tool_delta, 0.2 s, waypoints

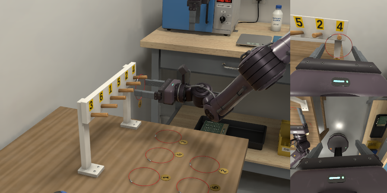R 187 331 1438, 0 100 0, 27 0 96, 110. L -5 510 1237, -94 2 35, 35 0 94, 90. Camera 667, 0 40 92, 100 0 0

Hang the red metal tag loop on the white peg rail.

R500500500500500500500 L500500501500500500520
